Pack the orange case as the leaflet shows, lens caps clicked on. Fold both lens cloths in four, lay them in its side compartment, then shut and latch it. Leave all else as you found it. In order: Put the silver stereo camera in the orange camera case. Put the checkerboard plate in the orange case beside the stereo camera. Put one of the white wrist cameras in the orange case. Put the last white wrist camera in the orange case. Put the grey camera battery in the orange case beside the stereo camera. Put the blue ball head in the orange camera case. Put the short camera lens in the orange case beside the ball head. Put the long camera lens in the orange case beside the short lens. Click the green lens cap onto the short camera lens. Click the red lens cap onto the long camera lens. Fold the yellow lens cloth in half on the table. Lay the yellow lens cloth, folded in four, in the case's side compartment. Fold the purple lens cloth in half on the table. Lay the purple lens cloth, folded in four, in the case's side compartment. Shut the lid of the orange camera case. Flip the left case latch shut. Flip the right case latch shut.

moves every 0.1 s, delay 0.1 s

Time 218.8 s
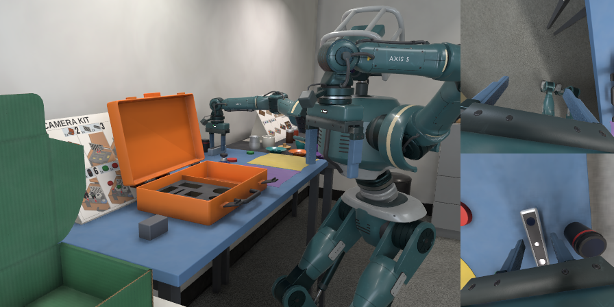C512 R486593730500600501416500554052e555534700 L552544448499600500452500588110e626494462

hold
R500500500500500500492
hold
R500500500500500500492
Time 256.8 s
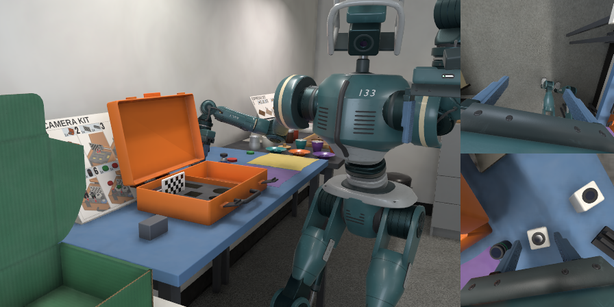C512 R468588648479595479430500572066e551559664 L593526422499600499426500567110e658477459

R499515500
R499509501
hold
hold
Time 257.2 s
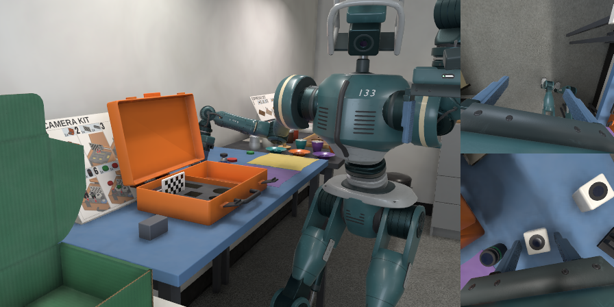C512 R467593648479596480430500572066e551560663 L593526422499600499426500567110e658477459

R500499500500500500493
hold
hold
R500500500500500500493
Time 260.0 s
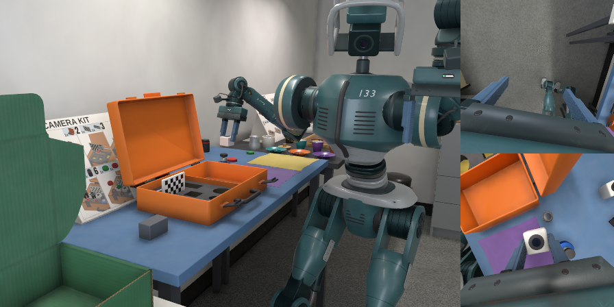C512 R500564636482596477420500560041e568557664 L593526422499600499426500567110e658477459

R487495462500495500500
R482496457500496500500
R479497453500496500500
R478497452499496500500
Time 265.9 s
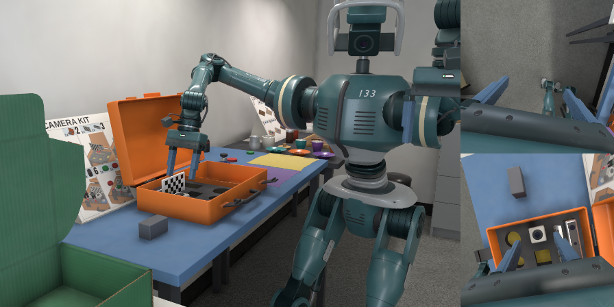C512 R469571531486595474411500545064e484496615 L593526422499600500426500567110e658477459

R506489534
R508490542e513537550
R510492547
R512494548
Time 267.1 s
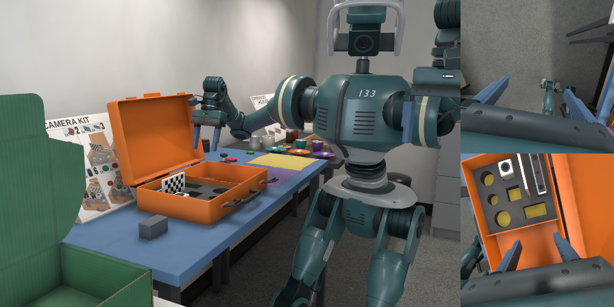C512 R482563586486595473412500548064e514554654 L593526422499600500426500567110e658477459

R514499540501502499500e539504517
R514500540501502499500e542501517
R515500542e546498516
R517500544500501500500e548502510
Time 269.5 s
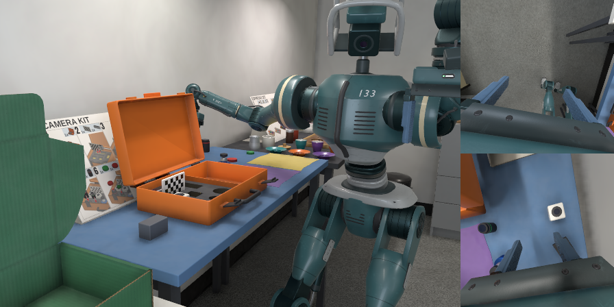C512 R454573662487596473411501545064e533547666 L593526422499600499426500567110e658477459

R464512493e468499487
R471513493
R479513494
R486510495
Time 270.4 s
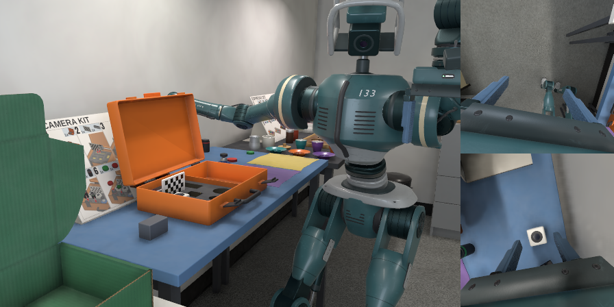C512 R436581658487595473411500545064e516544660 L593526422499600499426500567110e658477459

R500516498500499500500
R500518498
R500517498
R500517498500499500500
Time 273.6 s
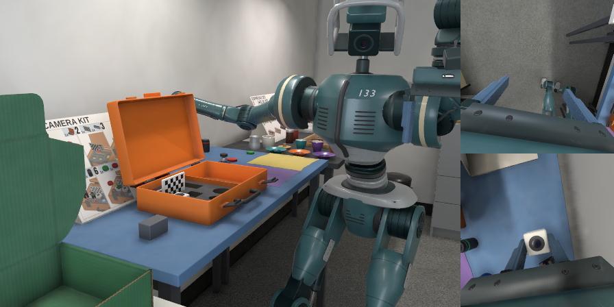C512 R442579660487596473410500543041e521546662 L593526422499600499426500567110e658477459

R548485504
R548487498
R545489491
R542490482e530516499
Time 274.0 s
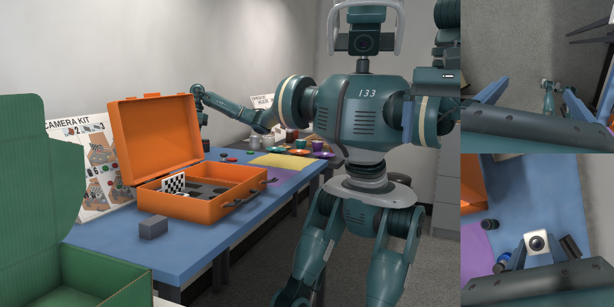C512 R463572662486596474410499544041e538551666 L593526422499600499426500567110e658477459

R540491475e528516497
R541491470e531509498
R542492468e534505498
R540493467e533502498
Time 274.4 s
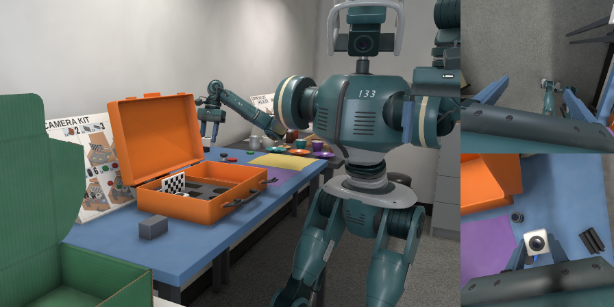C512 R481568653487596475410499544041e552557666 L593526422499600499426500567110e658477459

R535493468e528500498
R527494471e519500498
R518495473498500500500
R506495471
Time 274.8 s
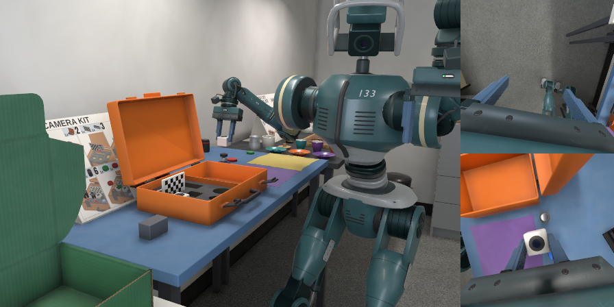C512 R497565640487596475410499544041e564557665 L593526422499600499426500567110e658477459

R495495467
R487496460500501500500
R482496454
R479497451499501500500
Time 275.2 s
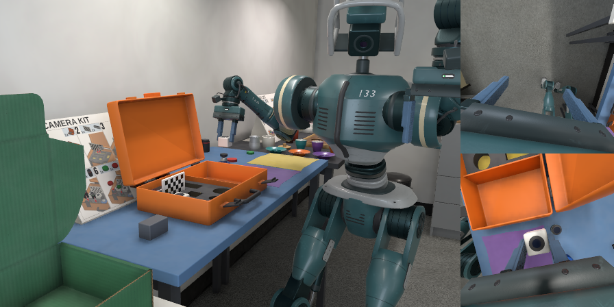C512 R497563625487596474411499545041e558556666 L593526422499600499426500567110e658477459

R478498450499501500500
R481499452
R484500454e452491491
R485502455e453492487
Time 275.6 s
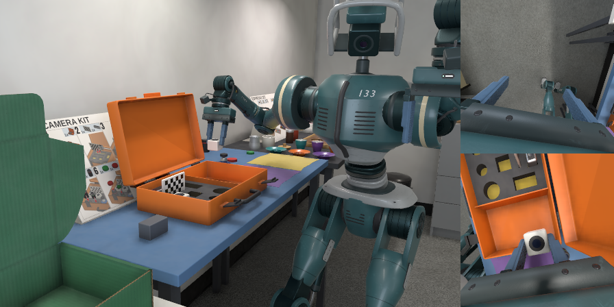C512 R488563603487596474411500546041e537550666 L593526422499600499426500567110e658477459

R485505456e456488486
R486506456500501500500e458483486
R488507456e459481482
R490507455500500501500e461479481
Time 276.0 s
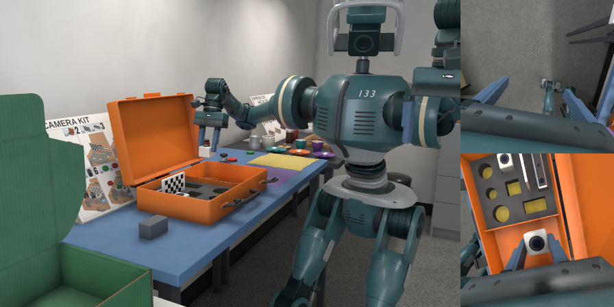C512 R483565583487596474411500546041e517544660 L593526422499600499426500567110e658477459

R492507454e462470479
R495507452
R497509451
R496511457
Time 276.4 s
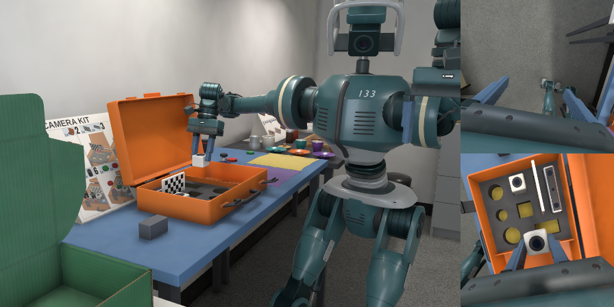C512 R480568563487596475411500546041e499531650 L593526422499600499426500567110e658477459

R494515465
R493520475499500501500e485476475
R493524484e490482480
R494521491
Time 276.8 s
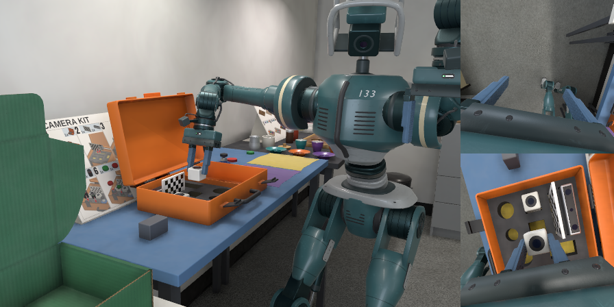C512 R479575547487596475411500546041e489516636 L593526422499600499426500567110e658477459

R496516495
R498508498
hold
hold
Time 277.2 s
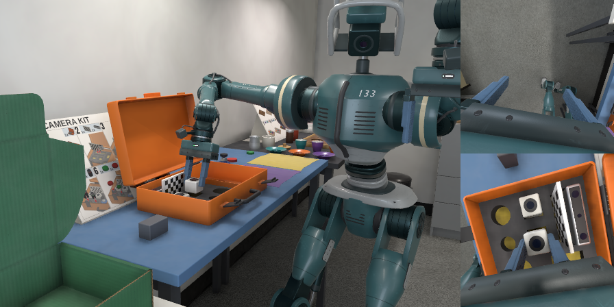C512 R477582544486596474411500546041e487513632 L593526422499600499426500567110e658477459

hold
R499501499
R498503499
R498505499
R499505499
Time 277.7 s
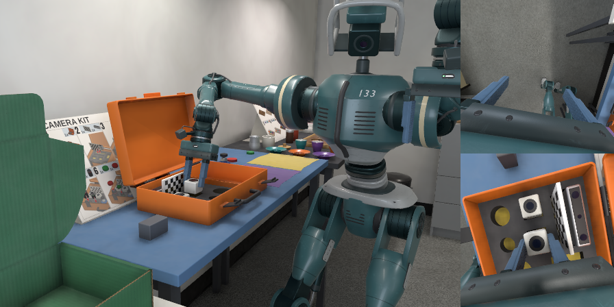C512 R477583544486596474411500546041e486513632 L593526422499600499426500567110e658477459

R500504500e499497496
R500504500e500493499
R500505500e500494498
R500505500e499498497
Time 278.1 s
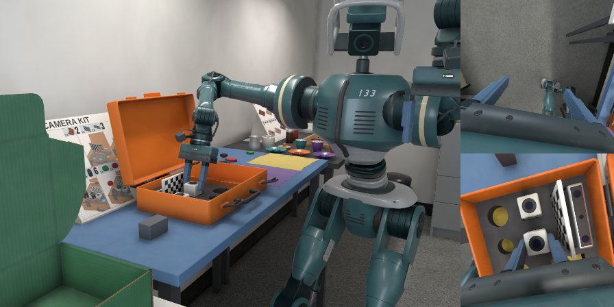C512 R476585544486596474411500546041e486512631 L593526422499600499426500567110e658477459

R500504500e499498498
R500505500
R500505500
R500505500
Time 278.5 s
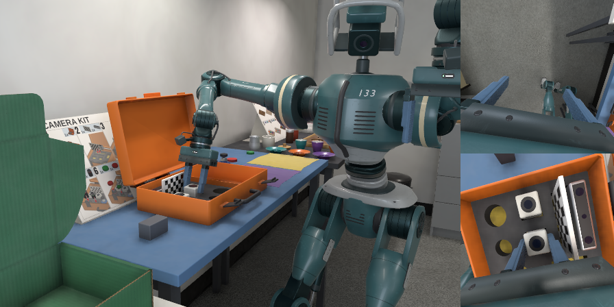C512 R476587544487596474411500546041e486511630 L593526422499600499426500567110e658477459

R500505501
R500500500
hold
hold
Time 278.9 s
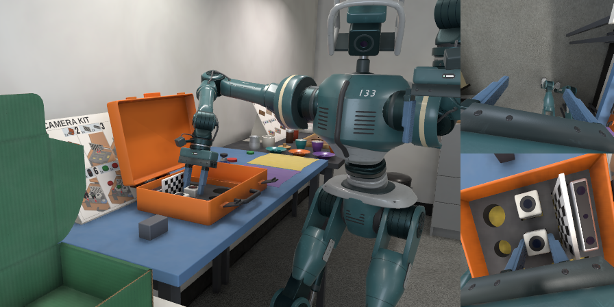C512 R476588544487596474411500546041e486511629 L593526422499600499426500567110e658477459

hold
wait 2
R500500500500500500510
R500500501500500500507
hold
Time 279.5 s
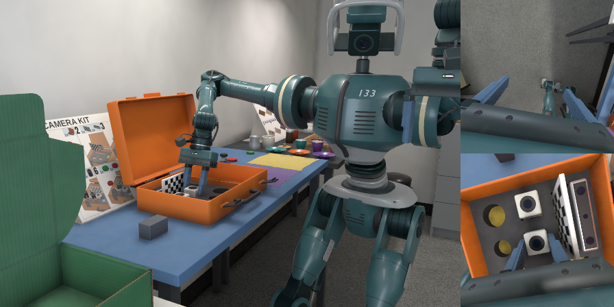C512 R476588544487596474411500546047e485511629 L593526422499600499426500567110e658477459

R500500500
R500499499
R500492500
R500482500
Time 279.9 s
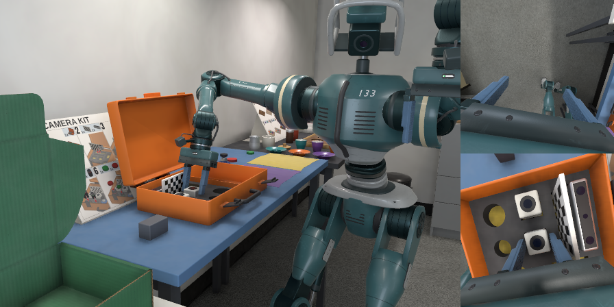C512 R476587544487596474411500546048e486511629 L593526422499600499426500567110e658477459

R500472500
R500466499500500500514
R500471499
R499481497499500501500
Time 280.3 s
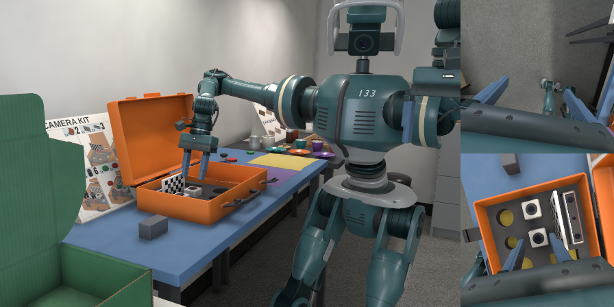C512 R476575544486595474411500546053e487510632 L593526422499600499426500567110e658477459

R495489488496501502500
R492493478495501503500
R488496469495501503500
R485497461494501504500e490483468
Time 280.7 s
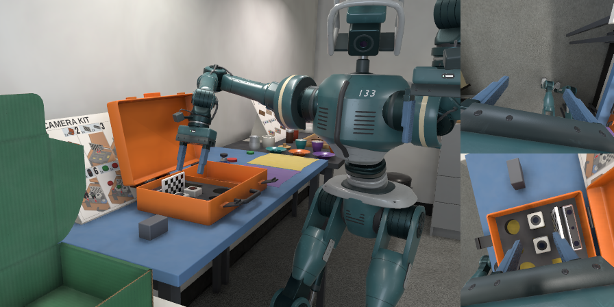C512 R474570537483593469412500547062e487506630 L593526422499600499426500567110e658477459

R483497457494501504500e490486464
R483497456494500503500
R484498458494500503500
R485500462494501504500e498486465
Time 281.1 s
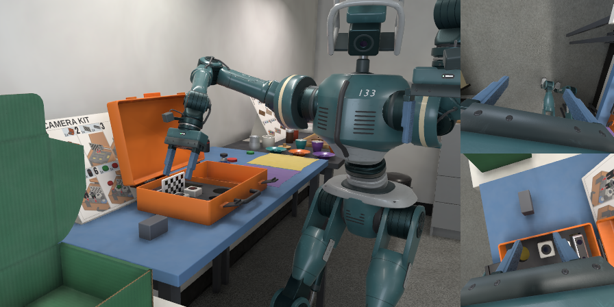C512 R467569518479590461412500548062e483499614 L593526422499600499426500567110e658477459

R486504466494501504500e499489467
R486507468495501503500e498498470
R486513469495501503500
R487516470495501503500
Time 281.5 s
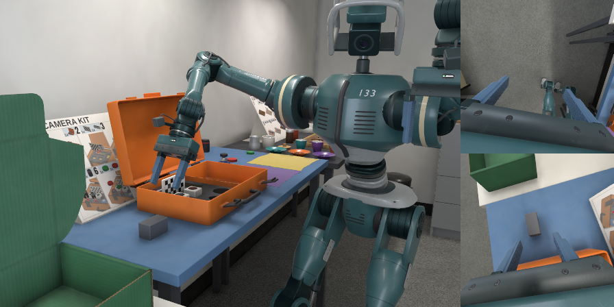C512 R461572502474585454413500549062e482495598 L593526422499600499426500567110e658477459

R489516474496500503500
R491514479497500502500
R493511485498500501500
R496507491498500501500
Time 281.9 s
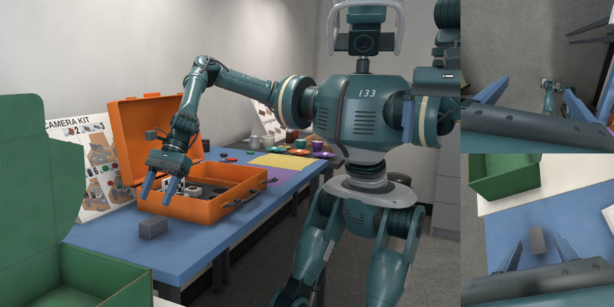C512 R457579492471582450413500550062e481499586 L593526422499600499426500567110e658477459

R498503496
hold
R500500500
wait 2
R501508501
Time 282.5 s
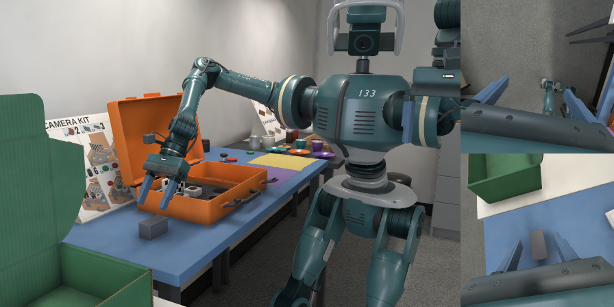C512 R456580490471581449413500550062e481500584 L593526422499600499426500567110e658477459

R502516501499500501500
R502520501e500504493
R502519501e502500490
R502518501499500501500e503498488
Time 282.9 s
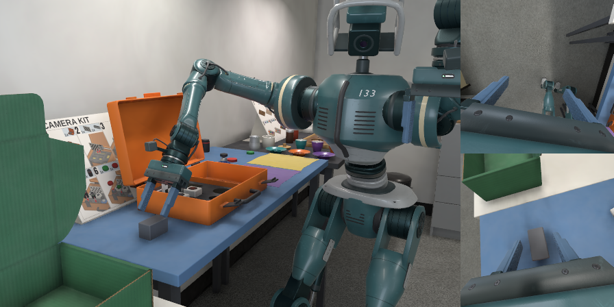C512 R457586490470580448413500550062e481502582 L593526422499600499426500567110e658477459

R502517501e503498487
R502511501e502499491
hold
hold
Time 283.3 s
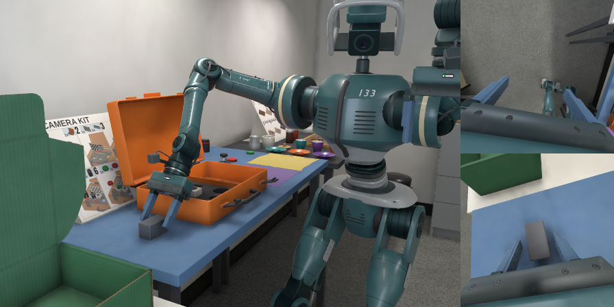C512 R458593491470580448413500550062e482501577 L593526422499600499426500567110e658477459

R500499500500499500492
hold
R500500500500500500500
R500500500500500500492
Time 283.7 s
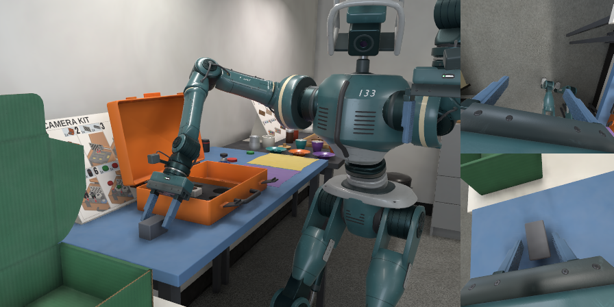C512 R458593491470580447413500549054e482501577 L593526422499600499426500567110e658477459

hold
R499500500500500500492
hold
R500500500500500500492
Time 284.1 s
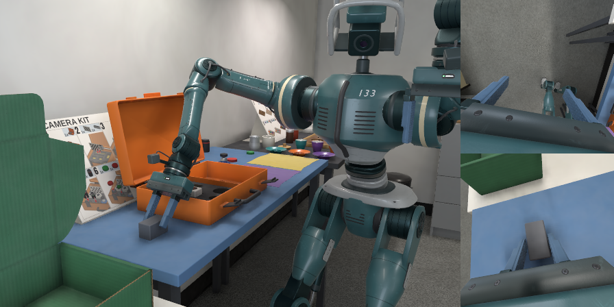C512 R458593491470580447413500549039e482501577 L593526422499600499426500567110e658477459

hold
hold
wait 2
R500490500
R501479500e501490509
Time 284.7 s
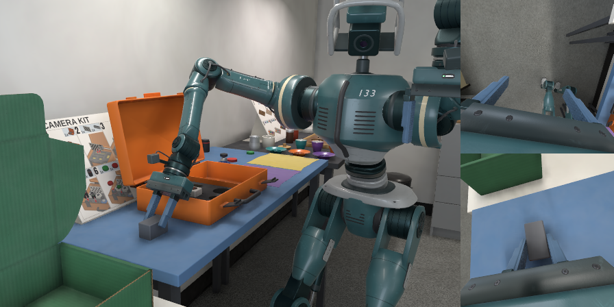C512 R458593491470580447413500549038e482501577 L593526422499600499426500567110e658477459

R502467501e501487516
R503460504500502500500
R505459513499508500500
R510463522499514500500
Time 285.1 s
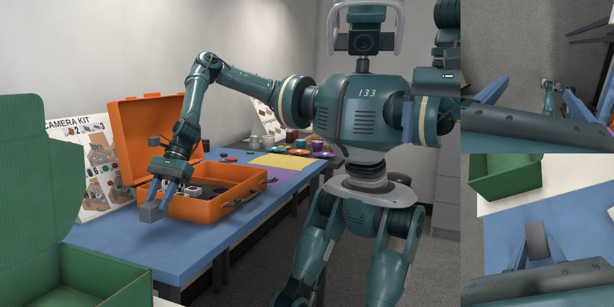C512 R458580492469580448414500550038e483495583 L593526422499600499426500567110e658477459

R513471531500517500500
R515479536500518499500
R514487536500519499500
R512492535500519500500
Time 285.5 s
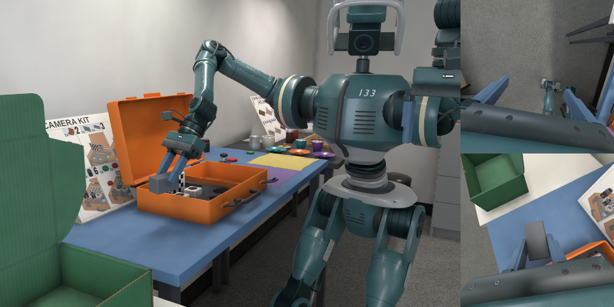C512 R463566505458579456428500569038e486486594 L593526422499600500426500567110e658477459

R510495534500518500500
R510496535500518500500
R509496535500519500500
R509497534500519500500
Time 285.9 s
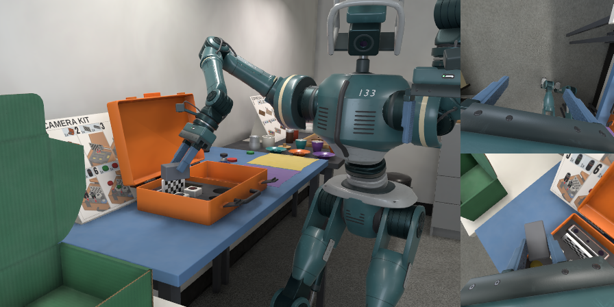C512 R468563520448579470450500586038e488483602 L593526422499600500426500567110e658477459

R508499533500519500500
R507499532500519500500
R506500530500519500500
R505501529500518500500
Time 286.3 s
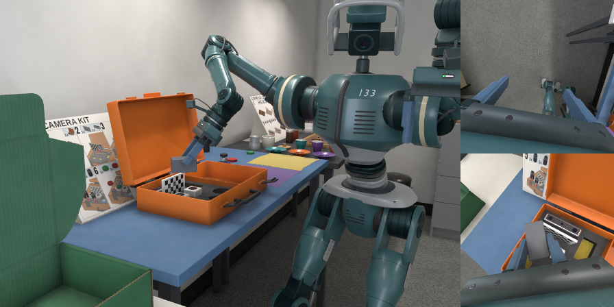C512 R471562535441579485476500597038e490481607 L593526422499600500426500567110e658477459

R504502528500518500500
R504503528500518500500
R503505527500518500500
R502507526500518500500
